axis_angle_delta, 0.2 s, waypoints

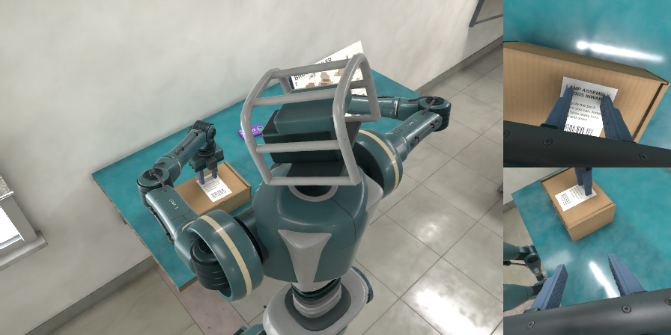R 399 -280 189, 26 64 -73, 94 -34 5, 60. L 519 -28 95, -1 1 -100, -3 -100 -1, 40. Base. Camera -338 438 1128, 56 -43 -71, -61 -79 0

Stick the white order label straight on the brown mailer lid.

right position: 0.0 0.0 0.0
left position: 0.1 0.1 -1.1; rotation: 0.20 -0.98 -0.06 0.2
